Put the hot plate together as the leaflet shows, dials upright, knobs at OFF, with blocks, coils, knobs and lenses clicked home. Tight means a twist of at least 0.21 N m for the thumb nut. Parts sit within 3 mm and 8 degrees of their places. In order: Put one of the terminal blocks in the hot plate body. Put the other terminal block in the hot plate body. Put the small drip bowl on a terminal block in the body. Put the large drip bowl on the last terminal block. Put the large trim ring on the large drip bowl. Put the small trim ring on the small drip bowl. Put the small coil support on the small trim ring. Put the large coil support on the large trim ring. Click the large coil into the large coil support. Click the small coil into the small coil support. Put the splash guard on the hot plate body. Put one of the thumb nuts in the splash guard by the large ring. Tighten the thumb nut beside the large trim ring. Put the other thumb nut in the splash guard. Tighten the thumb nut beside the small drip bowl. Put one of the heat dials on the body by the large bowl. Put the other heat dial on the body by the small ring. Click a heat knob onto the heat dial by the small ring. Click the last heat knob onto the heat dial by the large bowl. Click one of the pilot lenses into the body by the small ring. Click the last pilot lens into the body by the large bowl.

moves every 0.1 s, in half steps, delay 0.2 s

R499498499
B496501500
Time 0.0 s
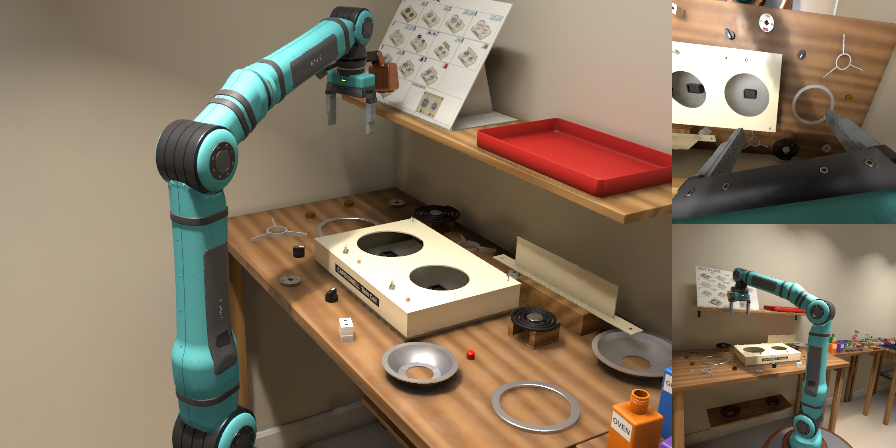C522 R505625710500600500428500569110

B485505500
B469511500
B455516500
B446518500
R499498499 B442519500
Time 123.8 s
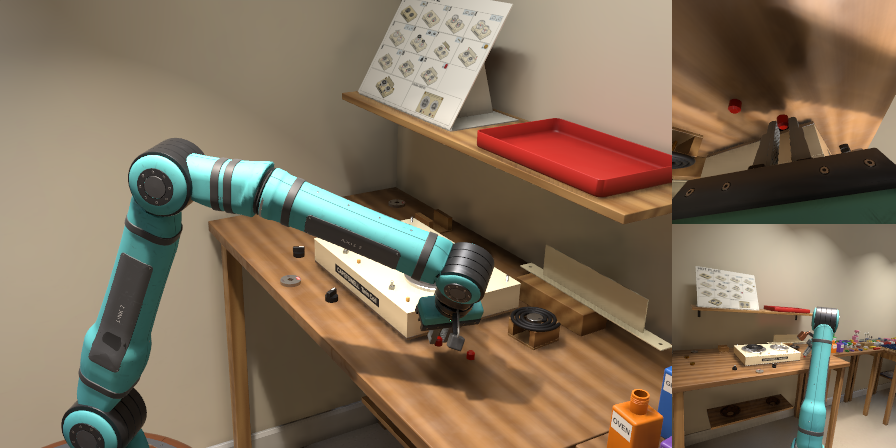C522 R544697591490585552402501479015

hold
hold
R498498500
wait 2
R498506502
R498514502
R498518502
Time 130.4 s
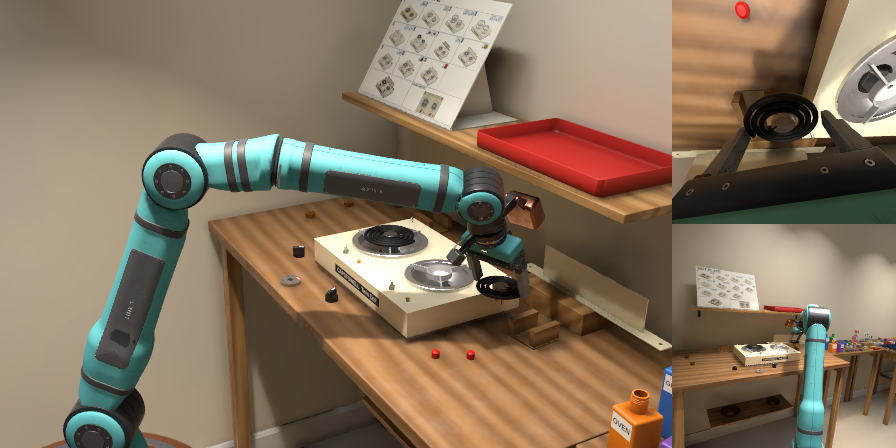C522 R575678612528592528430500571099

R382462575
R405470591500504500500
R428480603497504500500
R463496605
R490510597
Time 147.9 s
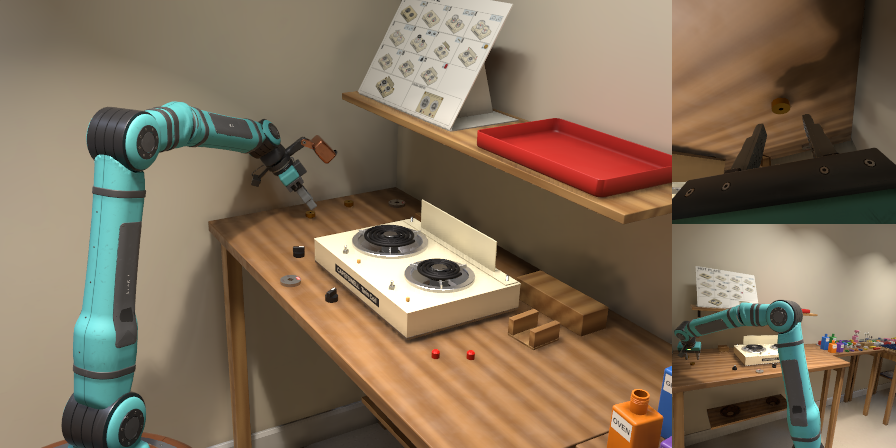C522 R479695772555583512479500598051

hold
R503498497
hold
hold
R501498496
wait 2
R500514498
R500530498
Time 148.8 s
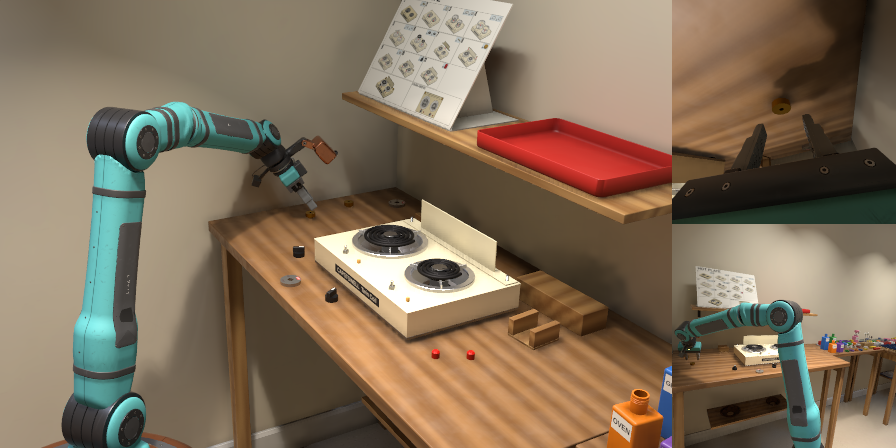C522 R480695771555583512479500598051

R500542498
R500540498
R499528496
hold
hold
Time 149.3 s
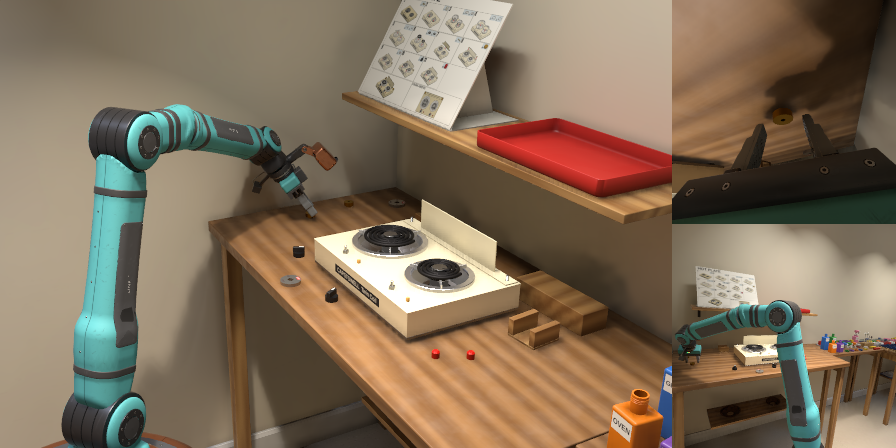C522 R480700771555583512479500598051

R500500498500500500460
R500498498500500500460
R500498498500500500460
hold
hold
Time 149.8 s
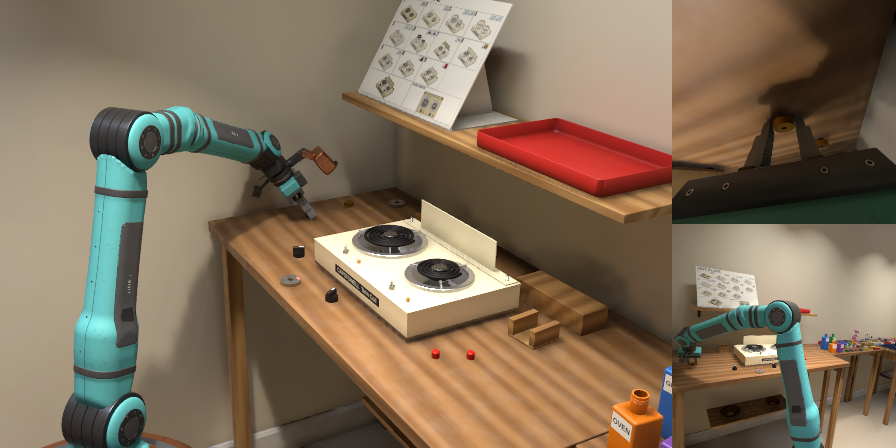C522 R480703771555583512479500598027

hold
R506476493500498500500
R516456485500496500500
R543438464500492500500
R568432442500488500500
R594436423501484502500
R609444412500482502500
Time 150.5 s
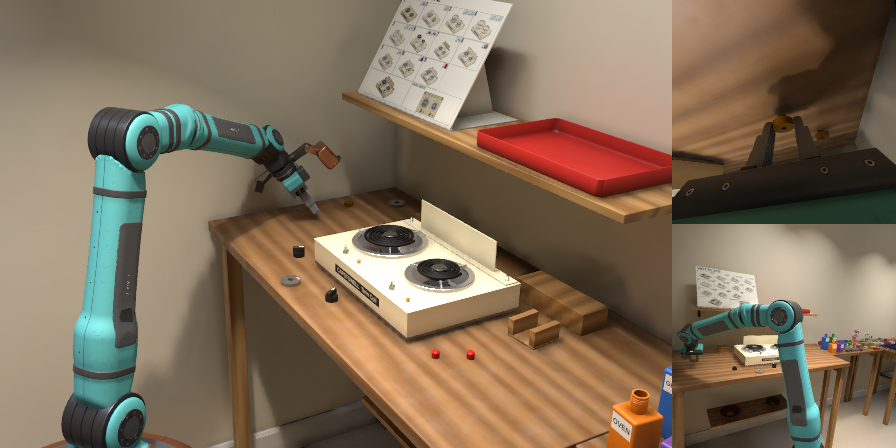C522 R483697769555583513477501597027

R615450405500482500500
R617454402500480500500
R619458402501480498500
R620460403501480498500
R620462401501480498500
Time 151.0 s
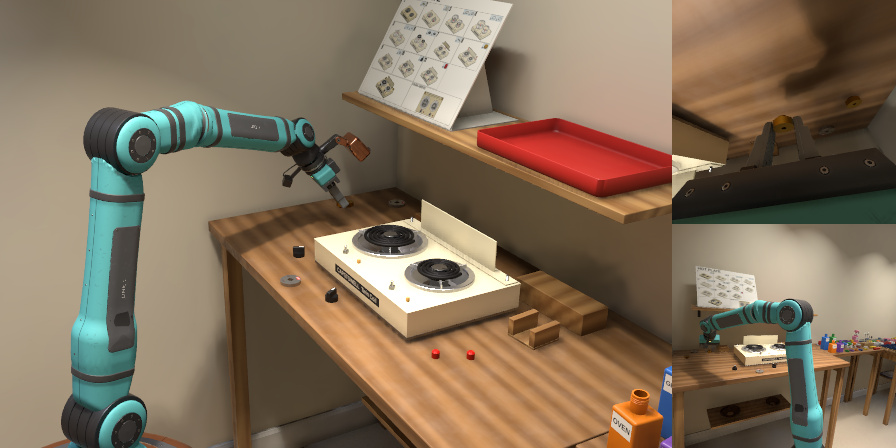C522 R503688753552583519465500594027

R620462401501480498500
R620464401501480498500
R619464402501480498500
R615470404499480497500
R607476411499482497500
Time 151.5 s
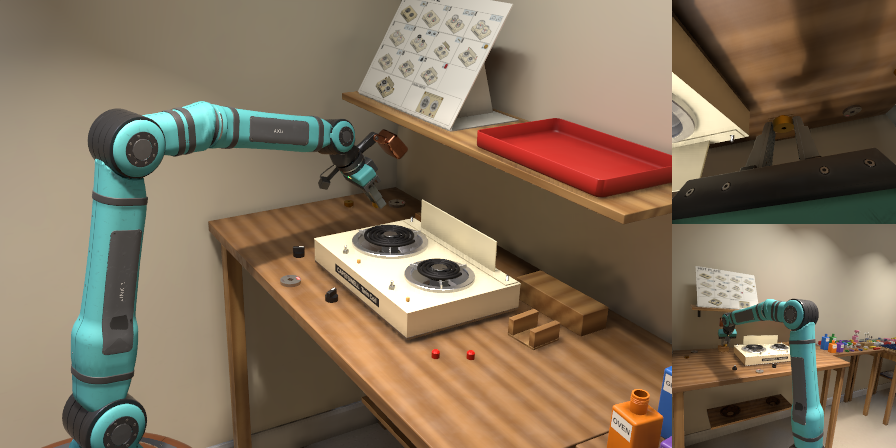C522 R526681734549583526453500588027

R584490429499486497500
R560504450501490498500
R533508471
hold
hold
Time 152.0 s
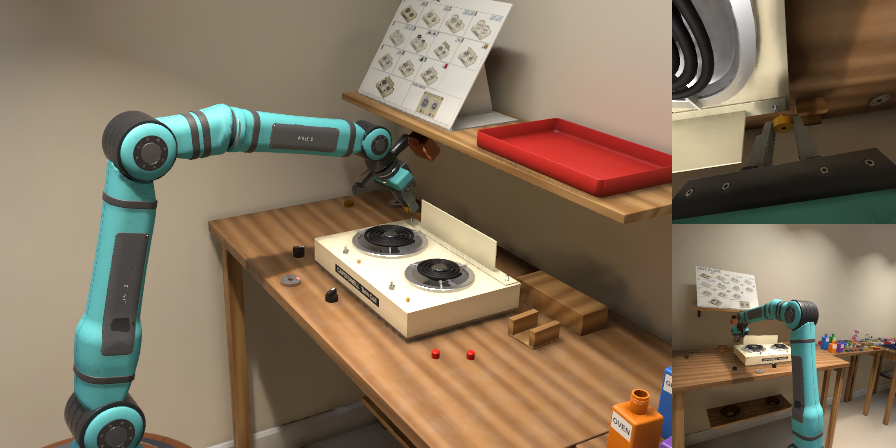C522 R543679720547583531444500583027

hold
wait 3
R496498502
hold
hold
hold
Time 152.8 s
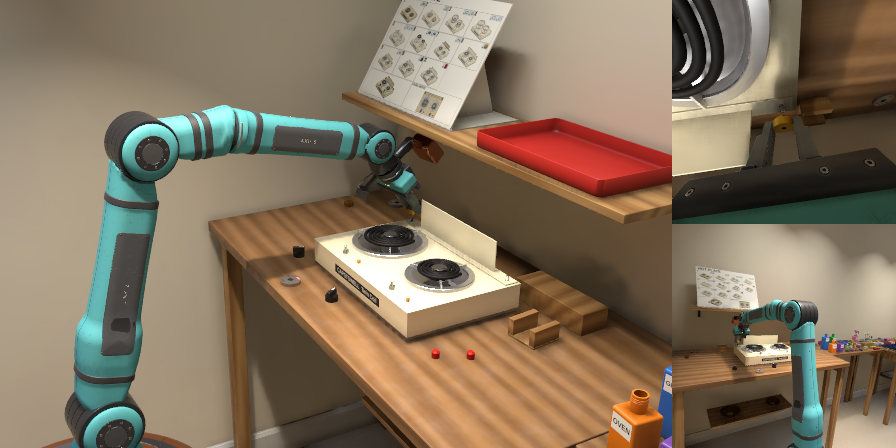C522 R545680719547583532443500582027

R496496499
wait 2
R497506501
R497516501
R496522499
R497522498500502500500
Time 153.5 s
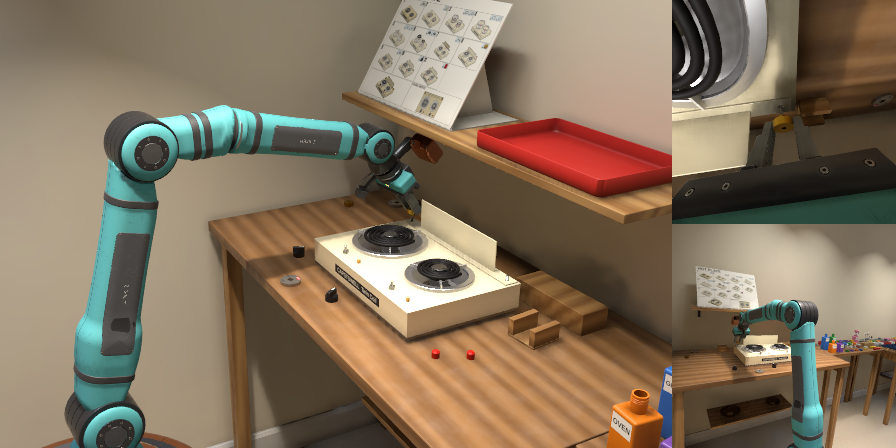C522 R544680719547583532443500582027

R497514498500514500500
R498510499500528500500
R498502499498540499500
R498502499498546499500
R498502499500550500500
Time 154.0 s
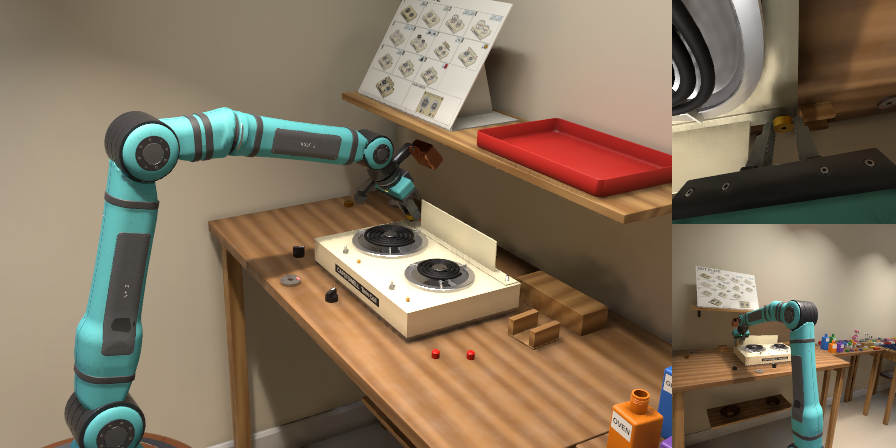C522 R544683719548582530448500585027

R499502497500548500500
R498502499500536500500
hold
hold
hold
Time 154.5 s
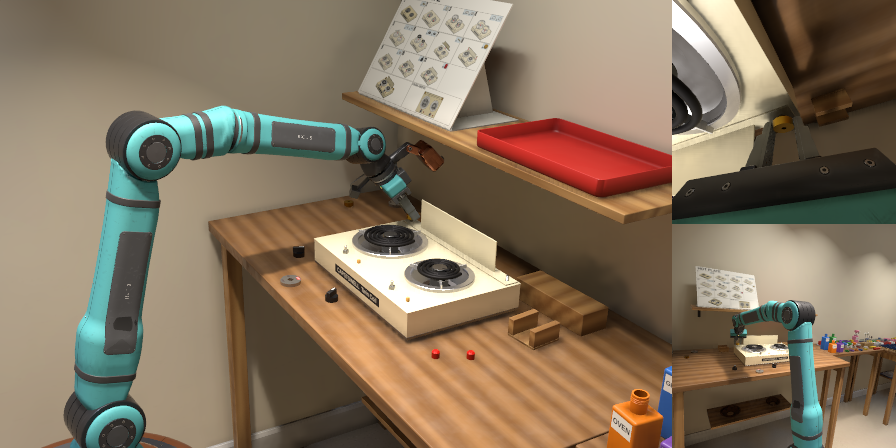C522 R544683719555582514475500597027

hold
hold
R478502497500500500510
R462502494500500500506
R461500490
R477496485
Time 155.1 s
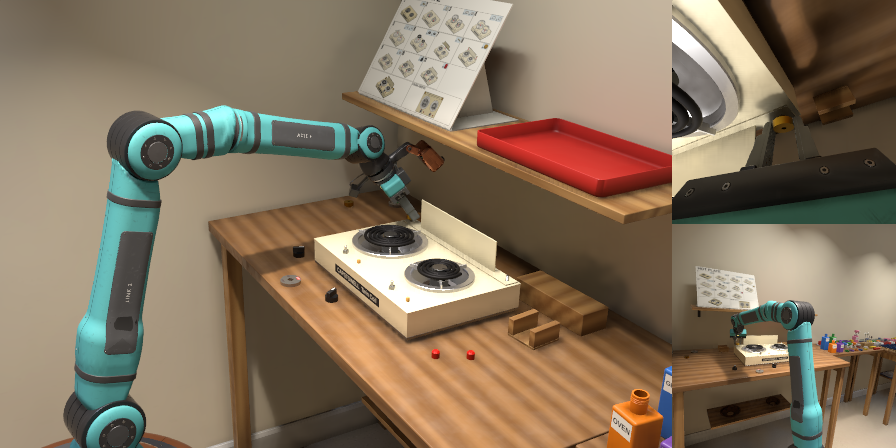C522 R544684719555582512479500598033

R508496491
R535498499
R552498507
R557498510
R542498515
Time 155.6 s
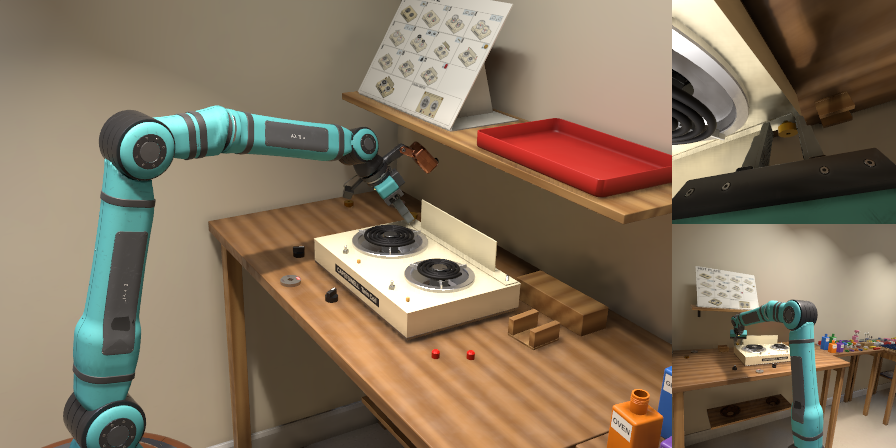C522 R541684717555582512479500598033

R520498519
R489496514
R462496504
R444496494
R437496489
